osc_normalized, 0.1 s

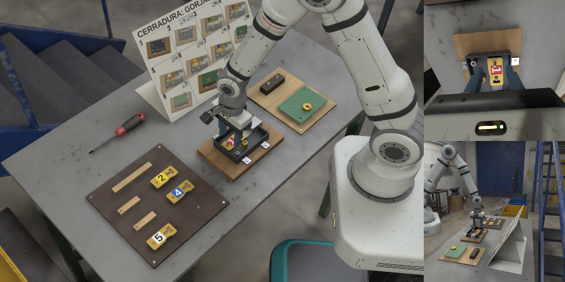R 443 -143 62, 0 -1 -100, 77 -64 1, 46. Base. Camera 415 720 1124, 6 -62 -78, -100 -9 0

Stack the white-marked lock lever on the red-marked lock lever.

[0.064, 0.121, 0.008, 0.000, 0.000, 0.000, 0.12, 0.000, 0.000, 0.000]
